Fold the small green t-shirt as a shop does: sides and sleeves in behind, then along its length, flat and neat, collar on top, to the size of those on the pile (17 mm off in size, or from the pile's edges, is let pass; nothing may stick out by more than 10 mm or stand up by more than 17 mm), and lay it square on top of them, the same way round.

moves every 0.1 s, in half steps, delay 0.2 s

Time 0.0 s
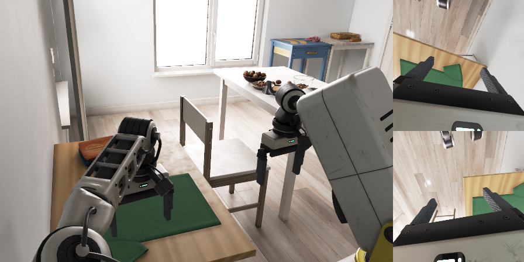C524 R559616437500600500412500453110e631572438 L476622393500600500412500452110e467581323

hold
E492501
E472503
E444506
E412509
E384511
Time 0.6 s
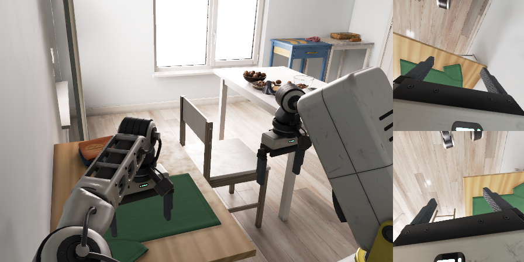C524 R559616437500600500412500453110e631572438 L476622393500600500412500452110e467581323

E362513
E349515
E345515
E351515
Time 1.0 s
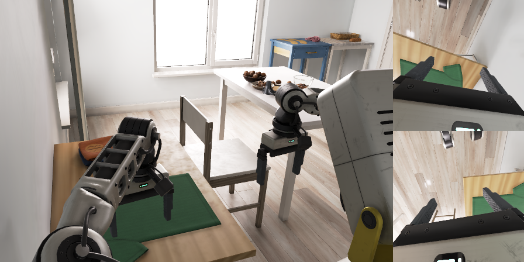C524 R559616437500600500412500453110e631572438 L476622393500600500412500452110e467581323

E366513
E389511
E419508
E452505
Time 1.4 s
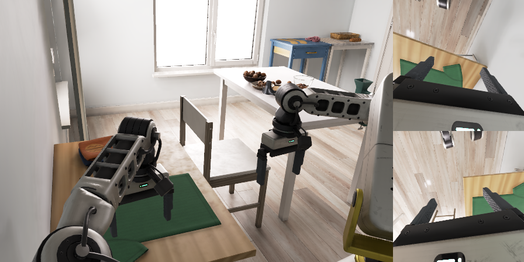C524 R559616437500600500412500453110e631572438 L476622393500600500412500452110e467581323

hold
hold
hold
hold
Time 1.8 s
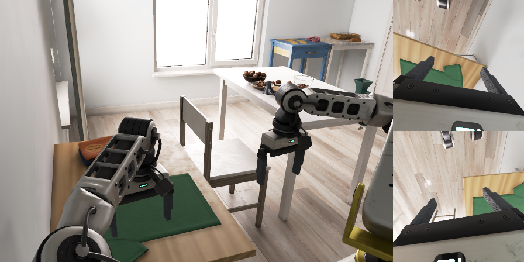C524 R559616437500600500412500453110e631572438 L476622393500600500412500452110e467581323

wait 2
E502500
E516503
E543509
E576517
E606525
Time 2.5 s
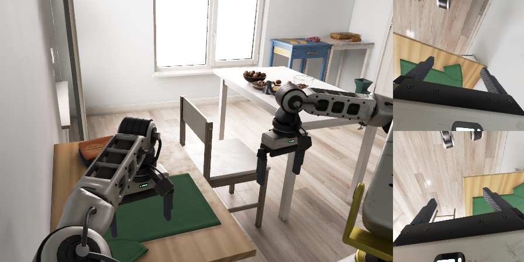C524 R559616437500600500412500453110e631572438 L476622393500600500412500452110e467581323

E629530
E641533
E642533
E629530
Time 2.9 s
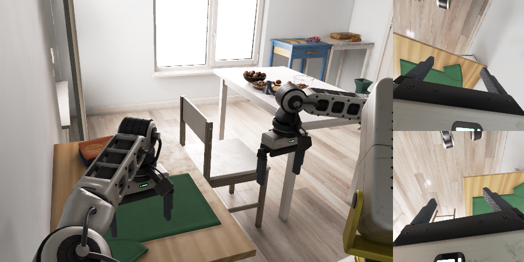C524 R559616437500600500412500453110e631572438 L476622393500600500412500452110e467581323

E606524
E573517
hold
hold
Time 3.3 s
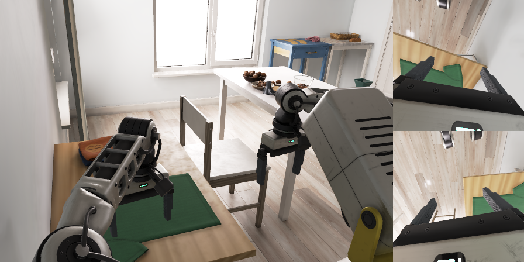C524 R559616437500600500412500453110e631572438 L476622393500600500412500452110e467581323

hold
hold
hold
hold
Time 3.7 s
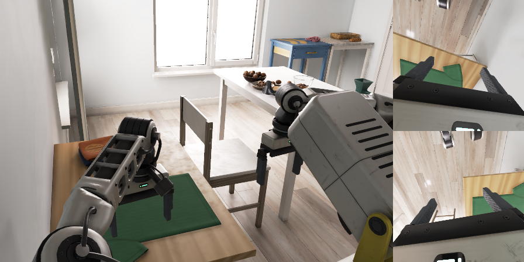C524 R559616437500600500412500453110e631572438 L476622393500600500412500452110e467581323

hold
B500500498
B500500492
B500500483
B500500474
R502500501 B500500464
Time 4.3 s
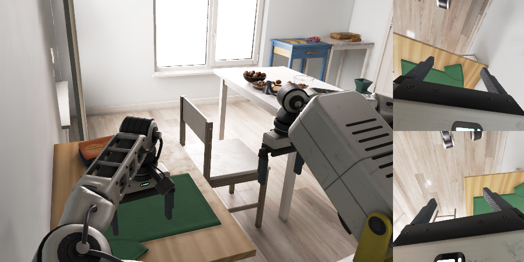C524 R562616437500600500411500455110e633572436 L478622396500600500411500455110e467581326

L501500503 B500500456
B500500448
B500500441
B500500435
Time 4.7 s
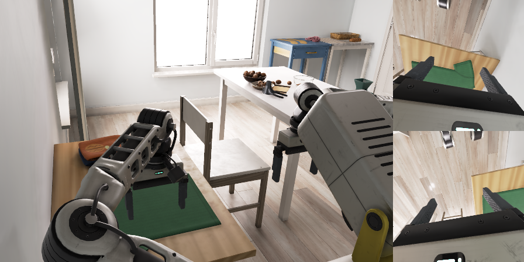C524 R575616440500600500406500467110e646572430 L486622410500600500406500467110e466580342

B500500430
R502500500 L502500500 B500500426
B500500423
B500500421
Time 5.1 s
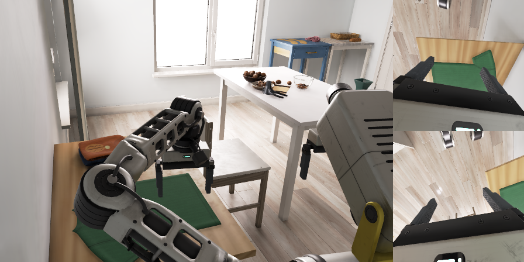C524 R597616441500600500401500488110e663572415 L503622430500600500401500487110e469580368

B500500421
B500500421
B500500423
B500500425
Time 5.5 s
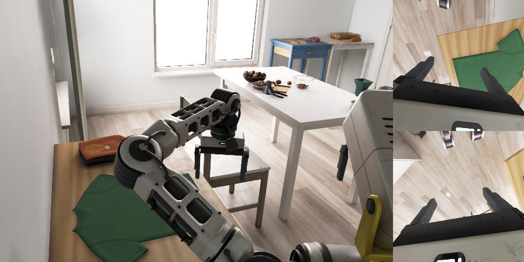C524 R621616435500600500401500512110e680572394 L528622448500600500401500512110e480580396

B500500429
B500500434
B500500440
B500500446
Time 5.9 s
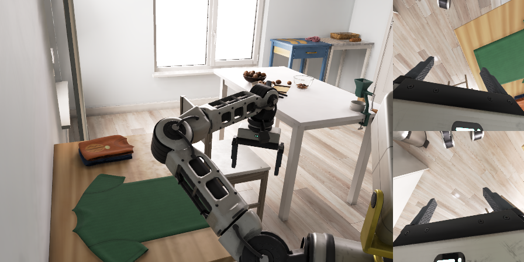C524 R641616426500600500406500534110e689572373 L553622459500600500406500533110e495580418

R498500501 L498500501 B500500454
B500500463
L497500499 B500500471
B500500480
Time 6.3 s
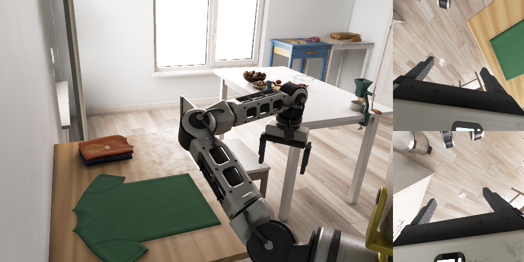C524 R653616417500600500412500547110e693572358 L571622462500600500412500547110e507580431

B500500490
R498500501 L498500501 B502500497
B507500500
B515500501
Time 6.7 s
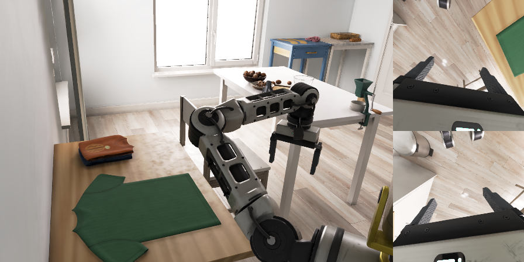C524 R656616415500600500414500550110e693572354 L575622463500600500414500550110e511581434

B524500500
B533500500
B540500500
B546500500
